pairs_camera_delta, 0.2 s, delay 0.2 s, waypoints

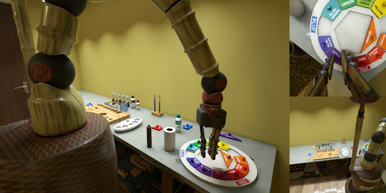R 249 221 563, 3 97 23, 100 -2 -1, 19. Base. Camera 446, -3 -97 -25

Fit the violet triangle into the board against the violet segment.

position x=+65 y=-16 z=+61 rotation rx=-0.7 ry=-40.2 rz=-9.8 | base forward=+0 left=-1 turn_left=-0.1
